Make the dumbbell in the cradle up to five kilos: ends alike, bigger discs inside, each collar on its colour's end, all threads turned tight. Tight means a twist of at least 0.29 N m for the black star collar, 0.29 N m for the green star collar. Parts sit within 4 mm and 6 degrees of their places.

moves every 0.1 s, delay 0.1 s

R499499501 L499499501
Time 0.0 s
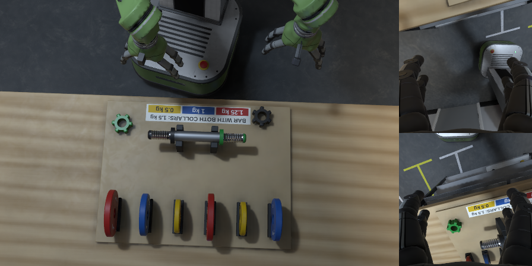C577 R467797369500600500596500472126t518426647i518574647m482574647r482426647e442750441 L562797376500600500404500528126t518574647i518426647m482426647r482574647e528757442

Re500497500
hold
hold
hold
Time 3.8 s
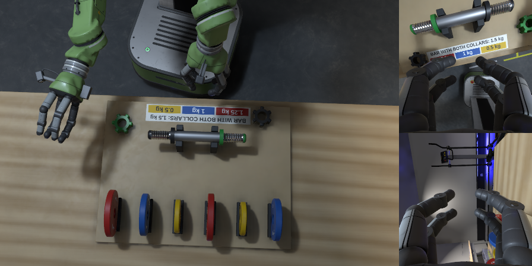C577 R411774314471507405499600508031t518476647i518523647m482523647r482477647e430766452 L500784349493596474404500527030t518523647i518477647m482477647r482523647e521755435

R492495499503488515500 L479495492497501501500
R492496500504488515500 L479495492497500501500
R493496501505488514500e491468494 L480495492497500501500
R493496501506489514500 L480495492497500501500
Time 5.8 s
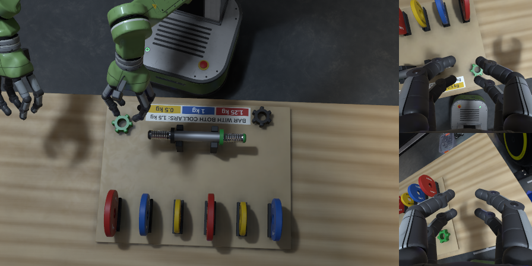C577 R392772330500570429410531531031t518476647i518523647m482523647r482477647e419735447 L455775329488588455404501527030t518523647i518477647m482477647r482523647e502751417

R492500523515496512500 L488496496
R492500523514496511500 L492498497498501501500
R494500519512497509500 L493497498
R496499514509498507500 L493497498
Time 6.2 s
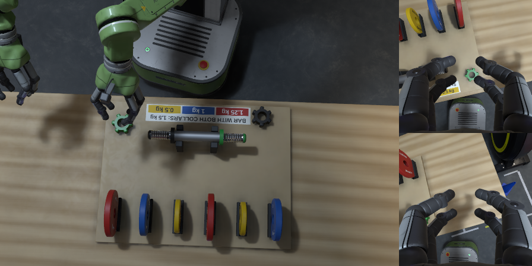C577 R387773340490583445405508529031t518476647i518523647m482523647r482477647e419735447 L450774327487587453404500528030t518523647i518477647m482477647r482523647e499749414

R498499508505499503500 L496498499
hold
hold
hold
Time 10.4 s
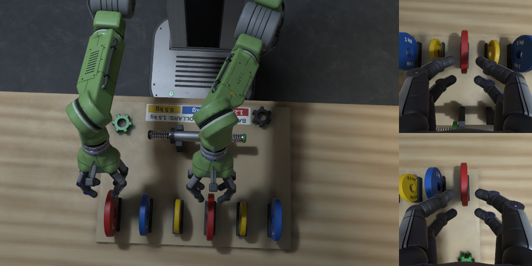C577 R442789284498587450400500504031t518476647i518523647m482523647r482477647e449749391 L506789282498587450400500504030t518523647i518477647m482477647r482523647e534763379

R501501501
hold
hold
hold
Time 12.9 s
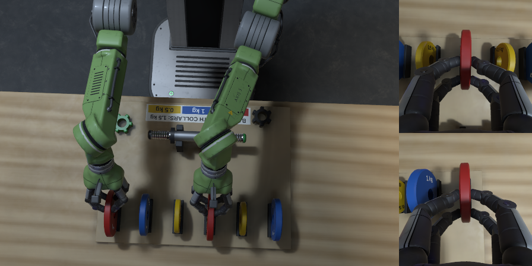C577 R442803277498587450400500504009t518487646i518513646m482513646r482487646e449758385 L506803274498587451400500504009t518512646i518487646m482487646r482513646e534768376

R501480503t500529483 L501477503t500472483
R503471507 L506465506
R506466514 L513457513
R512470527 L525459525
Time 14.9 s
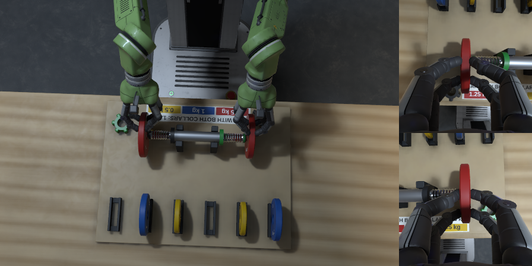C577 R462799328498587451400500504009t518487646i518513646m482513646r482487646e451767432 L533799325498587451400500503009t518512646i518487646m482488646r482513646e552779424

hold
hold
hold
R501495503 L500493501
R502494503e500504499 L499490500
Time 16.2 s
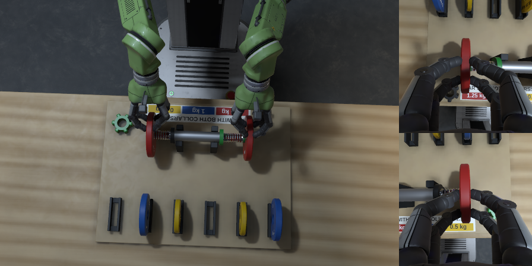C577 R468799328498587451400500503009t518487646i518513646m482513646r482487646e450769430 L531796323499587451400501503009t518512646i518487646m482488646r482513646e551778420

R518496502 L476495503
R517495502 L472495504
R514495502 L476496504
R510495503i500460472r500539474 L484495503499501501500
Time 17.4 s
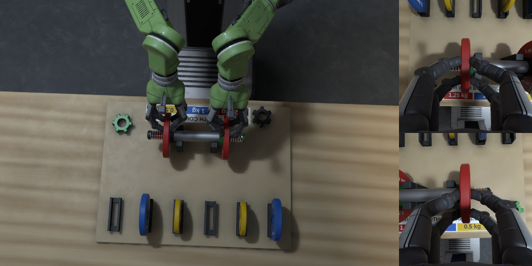C577 R478799328498587451400500503009t518487646i518513646m482513646r482488646e451772425 L516796324499587451400501504009t518512646i518487646m482488646r482513646e549777416

R501495503499500500500
hold
hold
hold
R500495503499500500500
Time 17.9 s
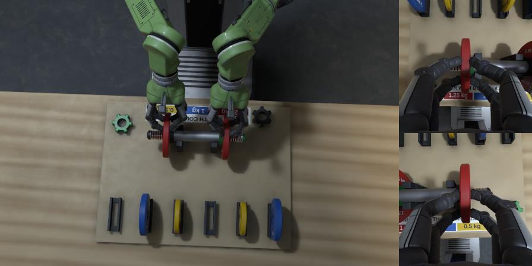C577 R478799328497587451400499504009t518487646i518513646m482513646r482487646e451771425 L516796324499587450400501504009t518512646i518487646m482488646r482513646e549777416

hold
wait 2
Rt500527484i500461474m500462476r500537476 Lt500473484i500538475m500537476r500462475
R501499502t500514494i500479490m500480491r500520491 L500499502t500486494i500520491m500520491r500480491
Rt500499500i500499500m500499500r500501500 Lt500501500i500501500m500501500r500499500
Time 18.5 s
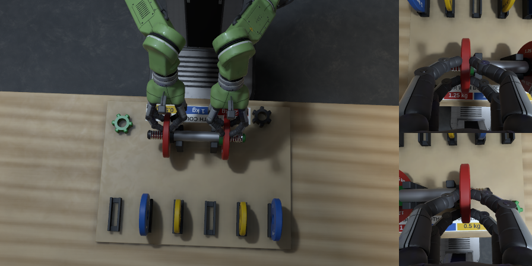C577 R478799328497587451400499504009t518487646i518513646m482513646r482487646e451772425 L516796324498587450400500504009t518512646i518487646m482487646r482513646e549777416

R501497502500500500500i500501500m500501500r500499500 Li500499500m500499500r500501500
R500498502500500500500t500498500i500501500m500501500r500499500 Lt500501500i500499500m500499500r500501500
Rt500498499i500501499m500501499r500498499 Lt500502499i500499499m500499499r500502499
R500501502t500497500i500502499m500502499r500497500 Lt500503499i500497499m500498499r500503499
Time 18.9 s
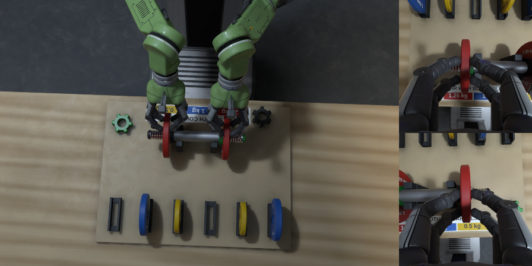C577 R478798328498587451400499504014t518485646i518516647m482516647r482485646e452771425 L516795324498586450400500504013t518514646i518485647m482485647r482515647e549777416

Rt500493500i500508499m500507499r500492500 Lt500508500i500492500m500493500r500508500
Rm500507500 Lm500493500
Ri500505500
Li500498500
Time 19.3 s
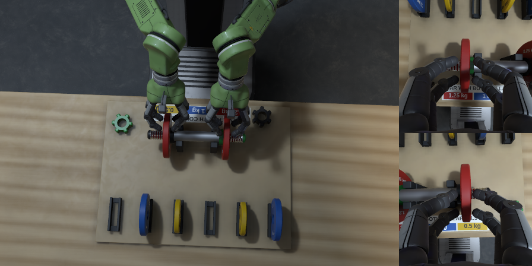C577 R478798328497587451400499504025t518479646i518521646m482520646r482480646e452771425 L516796324498586450400500504025t518521646i518479646m482480646r482521646e549777416

R501494504499499499500t500499500 L500494504
R502487508t500498500i500501500r500499500e499502503 L500485509t500502500i500499500m500499500r500501500
R501485505500497500500t500493500i500507500m500507500r500493500e502505497 L502481507500502499500t500507500i500493500m500493500r500507500
R500487496500492502500t500488500i500512500m500512500r500488500 L503483501500505498500t500512500i500488500m500488500r500512500
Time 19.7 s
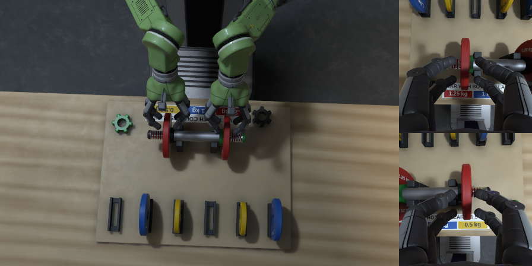C577 R478796329499587450400500503029t518477646i518523646m482523646r482477646e451772426 L516793326498586450400500504029t518523646i518477647m482477646r482523646e549776417

R500492485501488504500t500484500i500517500m500517500r500483500e507506482 L505485491501509497500t500516500i500483500m500483500r500517500e498496496
R500498477501485505500t500482500i500519500m500519500r500482500e506504486 L507487481501514496500t500518500i500482500m500482500r500518500e494494482
R499501473501483505500t500482500i500519500m500519500r500481500e507502475 L509489475501517495500t500518500i500481500m500481500r500519500e496497487
R499500472501482505500t500482500i500519500m500519500r500481500e505502484 L510489474500518494500t500518500i500481500m500481500r500519500e495494475
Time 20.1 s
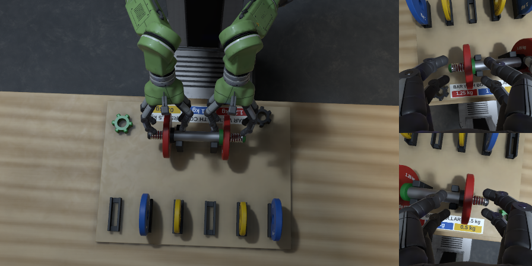C577 R478793324503587451401495486061t518461646i518538646m482538646r482462647e454773419 L518786322495587451402505518061t518539646i518462647m482462646r482538647e547773412

R499500473500482505500t500486500i500515500m500515500r500485500e505500473 L510491474500518494500t500514500i500485500m500485500r500515500e497498484
R499499473500482506500e503501484 L509492474500519495500e498495472
R499499473500482506500 L509495474501518495500
R499499473501482505500 L510496473500518494500m500498500
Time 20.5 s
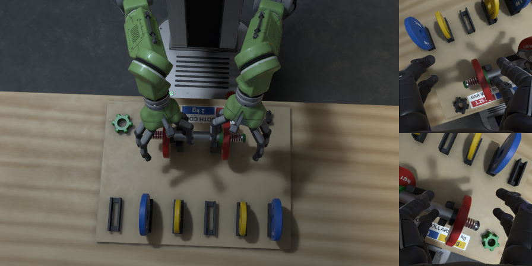C577 R478793311509588453410487459099t518442647i518557647m482557647r482443647e456773408 L522783310489588454411512545099t518558646i518443647m482443647r482557647e546771401

R499500473500482505500r500499500 L510499473500518494500r500501500
R500500474500483505500 L510502474500518495500
R500500474500483505500 L509504475500518495500
R499500474500482505500 L509506477499518495500
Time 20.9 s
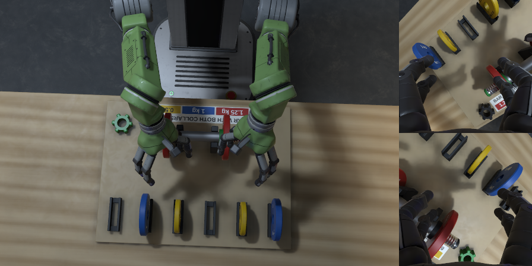C577 R478794299514590458425482436101t518441647i518559646m482559647r482441647e457769395 L527783298484590459429518568101t518559646i518442647m482441647r482559647e546768388

R499500473500482505500 L508508478499518495500
R499499474500483505500 L508511479500518495500
R499499474500483505500 L507515479500518495500
R499501474500482505500 L507518480500518495500
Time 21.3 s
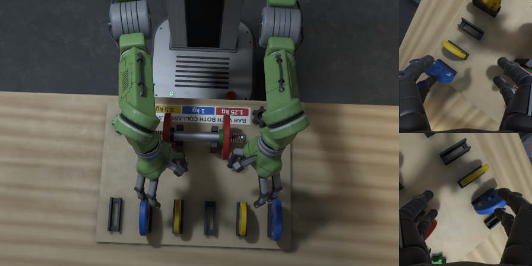C577 R478794287518591463447477418101t518441647i518559646m482559647r482441647e457765381 L530787287480591464452523585101t518559646i518442647m482441647r482559647e548766378

R500503477499482505500 L507519481500518494500
R500507481499482505500 L507519482499518494500
R499511487500483505500 L506519483499517495500
R499514492500484505500 L506518484500516495500
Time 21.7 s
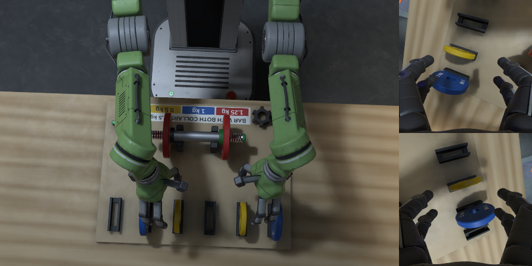C577 R478797276520593469474475407101t518441647i518559646m482559647r482441647e458760369 L533796278478593471480525595101t518559646i518442647m482441647r482559647e549765369

R499515496500487504500 L505515486500514496500
R500512499500491503500 L504510490499510497500
R500507501500494502500 L502505496499506498500
hold
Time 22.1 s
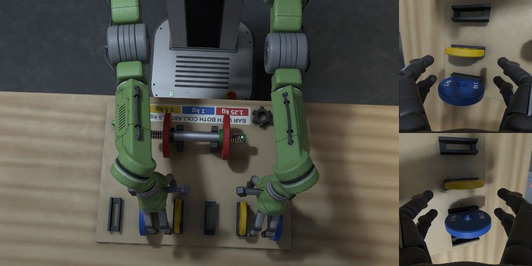C577 R477803273520595474495475403101t518441647i518559646m482559647r482441647e458759365 L535803271478594476501525597101t518559646i518442647m482441647r482559647e550763362

L500499502
hold
hold
R500500501
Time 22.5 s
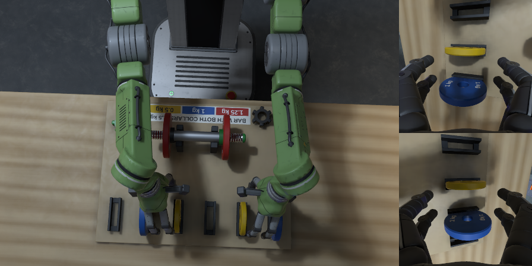C577 R477804273520595474497475403101t518441647i518559646m482559647r482441647e458759365 L536804271478595476504526597101t518559646i518442647m482441647r482559647e550764362

L499499500
R499500501 L498499500
hold
R499499501
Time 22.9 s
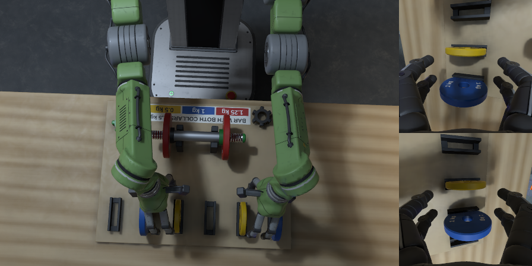C577 R477804273520595475497475403101t518441647i518559646m482559647r482441647e458759365 L535804271478595476503526597101t518559646i518442647m482441647r482559647e550763361

hold
hold
R502508499e501497498 L498508499e500496500
R503518496t500503500i500497500m500497500r500502500e501496498 L497518497t500497500i500502500m500503500r500498500e499500498
R504524494t500504501i500494501m500494501r500505501 L496524496t500496501i500504501m500505501r500495501
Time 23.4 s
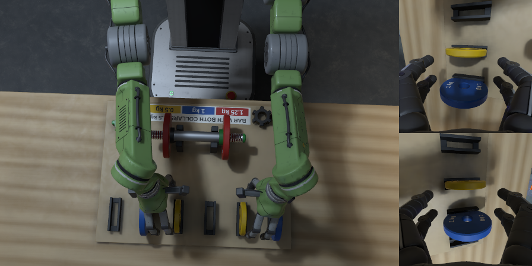C577 R478805273520595475497475403101t518441647i518559646m482559646r482441647e458759365 L535805270478595476503526597101t518559646i518442647m482441647r482559647e550763361

R505526494t500512501i500482501m500482501r500517501 L495525495t500487501i500518501m500518501r500482501
R505519495t500501500i500497500m500497500r500502500 L495520495t500500501i500500499m500501500r500499500
R503513498t500508500i500487500m500487500r500512500 L496513498t500492500i500512500m500513500r500488500
R501507500t500495499i500508499m500508499r500493499 L498506501t500505499i500493499m500493499r500507499
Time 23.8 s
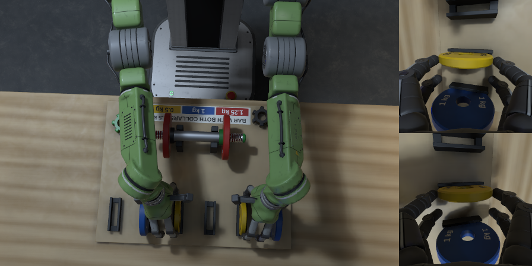C577 R480817269520595475497475403086t518448647i518550647m482548647r482450648e459760362 L533816267478595476503525597087t518552648i518449647m482451648r482550648e549765360

Ri500508499
R500499502i500510499 Lt500506499i500493499r500508499
Rt500505500i500498500m500497500r500503500 Lt500496499i500501499m500503499r500498499
Rt500512500i500488500m500488500r500511500 Lt500489500i500510500m500511500r500490500
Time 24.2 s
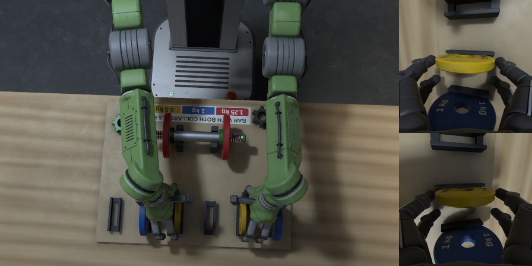C577 R480818269520595475497475403095t518444646i518556646m482554647r482446647e459760362 L533817268478595476503526597094t518555647i518445647m482446647r482554647e549765360

Rt500516500 Lt500484500i500512500m500512500r500488500
Rt500499500i500488500m500488500r500511500 Lt500489500i500512500m500512500r500488500
Rt500496500i500501500m500488500r500511500 Lt500504500i500499500m500512500r500488500
Rm500488500r500512500 Lm500512500r500488500
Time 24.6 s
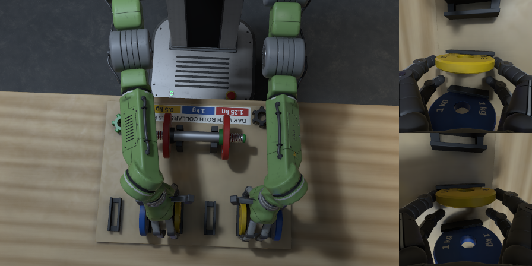C577 R480818269520595475497475403083t518451647i518551646m482542647r482456647e459760362 L533818268478595476503526597083t518548646i518449647m482458647r482543647e549765360

Ri500501500m500488500r500512500 Lm500512500r500488500
Rt500509500i500490500m500493499r500508499 Lt500491500i500512500m500508499r500492499
Rt500524498i500469496m500476493r500524493 Lt500475498i500533496m500524493r500476493
Rt500537494i500452489m500463484r500537484 Lt500463493i500549488m500537483r500463483
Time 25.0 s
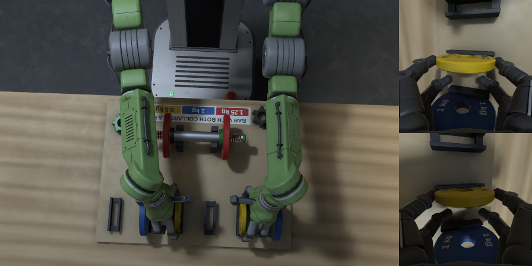C577 R480818269520595475497475403085t518449647i518550646m482529647r482469647e459760362 L532817267478595476503526597085t518551646i518449647m482471647r482530647e549765360

R500497501t500539492i500447485m500462481r500537482 L499498501t500461492i500553485m500537482r500463482
R500488501t500540491i500444482m500474486r500525487 L499490501t500459490i500556482m500525487r500475487
R499477502m500484493r500516493 L500481502t500460491m500515494r500485494
R496467506m500485493e498495503 L501472506
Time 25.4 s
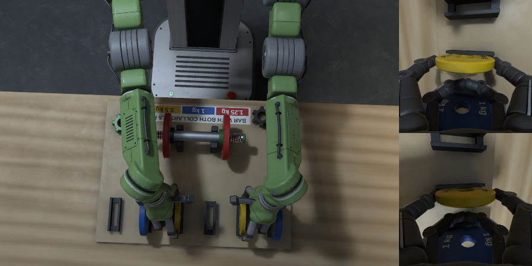C577 R480816269520595475497475403079t518453646i518548646m482504638r482494638e459759362 L532816267479595476503526597080t518547646i518451646m482495638r482506638e549764360

R491461514r500516492e496498506 L502469514i500555483m500515492r500485492
R483462526m500484491 L504472525e502503513
R476466535 L506479535
R472472540 L507486542
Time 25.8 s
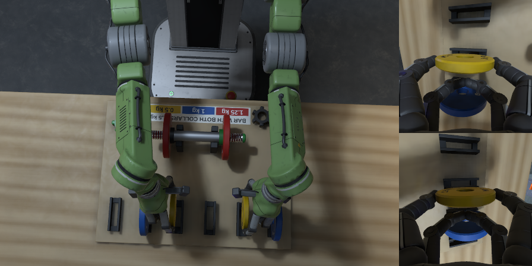C577 R475801276519595474497474403079t518453646i518549646m482504639r482494639e456760370 L534805275479594475503526596080t518546646i518451646m482495639r482506639e549766367

R472475541 L507488544
R472485544 L507491546
R472494547 L507494546
R474503548 L505497546
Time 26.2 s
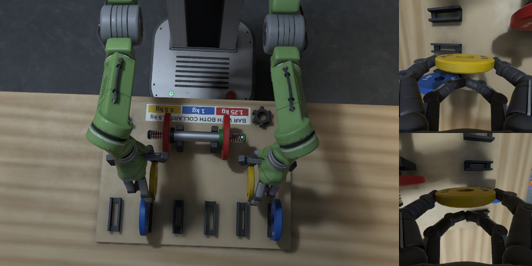C577 R464793292520594474497474404079t518453646i518549646m482504639r482494639e452762381 L537801291479594475503527596080t518546646i518451646m482495639r482506639e550770379

R478510546 L503500544
R488518542 L500504540
R497523536 L498508534
R502523528 L497512527
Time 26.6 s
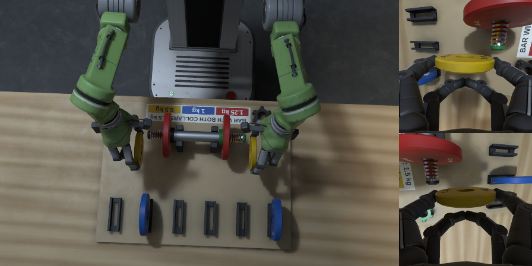C577 R456797312520594474497474404079t518453646i518549646m482504639r482494639e450768399 L538801310479594475503527596080t518546646i518451646m482495639r482506639e551774396

R504521521 L498513520
R503518515 L499513515
R501514511 L499511510
R500507506 L499507506
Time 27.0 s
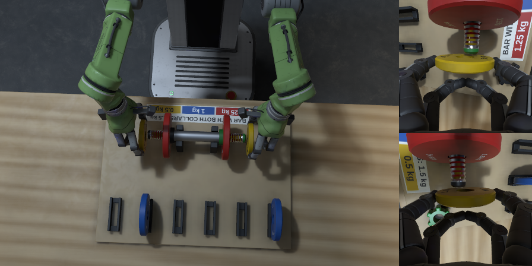C577 R457807321520595474497474403079t518453646i518549646m482504639r482494639e451773410 L537807319479595475503526596080t518546646i518451646m482495639r482506639e551777406

R500502503500500499500
hold
R500497502
L501497502500500501500
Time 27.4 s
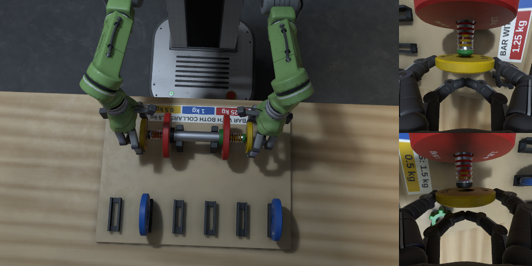C577 R457810322520595474497475403079t518453646i518549646m482504639r482494639e451774412 L537809320479595476503526597080t518546646i518451646m482495639r482506639e551778407

R501497502 L500498502
R503497503 L498498502
R506498502 L495498502500500501500
R508498501 L493498502
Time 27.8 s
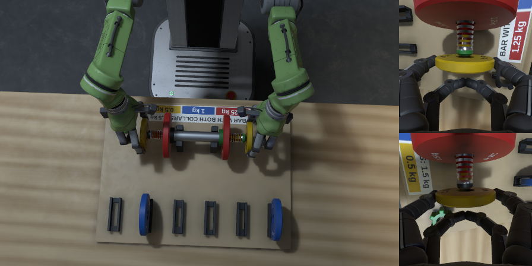C577 R457809323520595474497475403079t518453646i518549646m482504639r482494639e451774412 L537809320478595476503526597080t518546646i518451646m482495639r482506639e551778407

R511498501 L489498501
R513498501 L486498501499500501500
R514498502 L486497502
R512497502 L489498503
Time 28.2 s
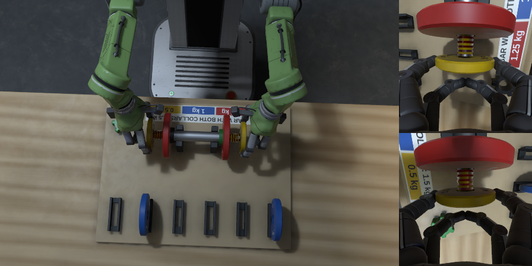C577 R462810322520595475497475403079t518453646i518549646m482504639r482494639e452774412 L532809320477594475503526597080t518546646i518451646m482495639r482506639e550778408

R507497501499500499500 L493498502
hold
R500498502500500499500
hold
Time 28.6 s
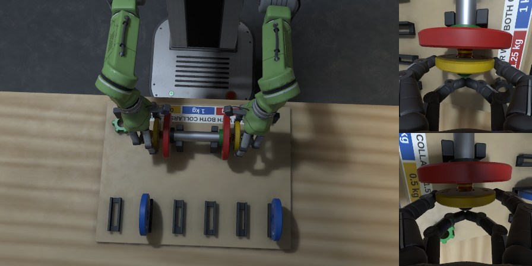C577 R465809322520594474497474403079t518453646i518549646m482504639r482494639e452774412 L529809320477594475503526596080t518546646i518451646m482495639r482506639e550778408

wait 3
R500497502 L501497502
hold
L500498502
hold
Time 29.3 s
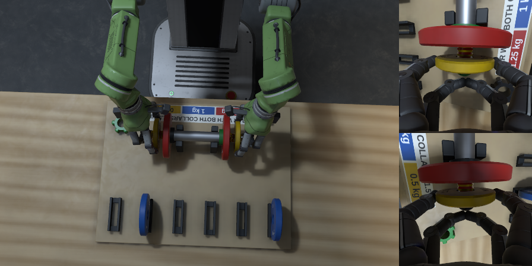C577 R466809322521594474497474403079t518453646i518549646m482504639r482494639e452774412 L529809321477594475503526596080t518546646i518451646m482495639r482506639e550778408

hold
R500499501500500500500t500521498i500470496m500491496r500509496 L500499501500500500500t500480498i499530496m500508496r500492496
Rt500499500i500500501m500499500r500501500 Lt500499500i500500501m500501500r500499500
R500498502i500501500m500501500r500499500 Lt500501500i500499500m500499500r500501500
Rt500498500i500501500m500501500r500499500 Lt500502500i500499500m500499500r500501500
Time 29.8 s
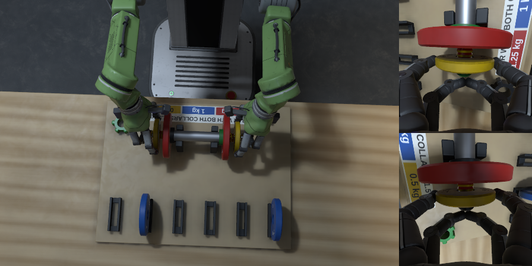C577 R466810322520595474497475403082t518451646i518550647m482505640r482493640e452774412 L529810320477594475503526597083t518548646i518449647m482494640r482507640e550778408

Rt500499500i500502500m500502500r500498500 Lt500502500i500499500m500498500r500502500
Rt500498500i500502500m500502500r500498500 Lt500502500i500498500m500498500r500502500
Rt500493500i500508500m500517504r500484504 Lt500507500i500492500m500483504r500517504
Rt500488500i500512500m500531506r500469506 Lt500512500i500487500m500469506r500531506
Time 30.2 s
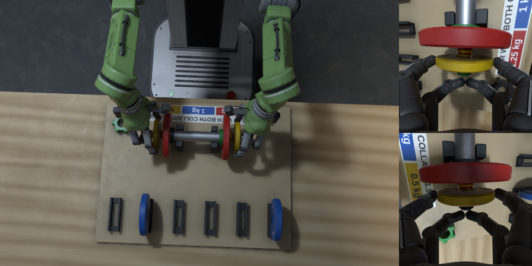C577 R466809323521594474497474403087t518449646i518552647m482508640r482491640e452774412 L529809321477594475503526596087t518550646i518447647m482492640r482509640e550778408

Rt500485500i500516500m500542506r500458506 Lt500516500i500484500m500458506r500542506
Rt500489500i500512500m500539503r500462503 Li500488499m500461503r500538503
Ri500506499r500475500 Li500495500
Rt500499500i500499500m500514499 Lt501500501i500501500m500486500r500513500
